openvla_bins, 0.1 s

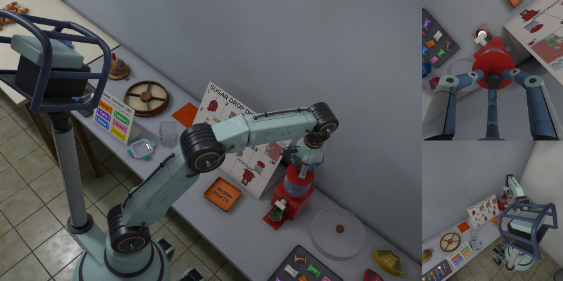R 305 95 1268, -2 61 79, 33 -74 58, 38, tips 0 -27 147, 23 14 147, -23 13 146. Base. Camera 1324, 1 -60 -80

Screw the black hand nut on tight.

128 128 128 128 103 96 67 128 128 128 128 128 128 128 128 128 128 128 128
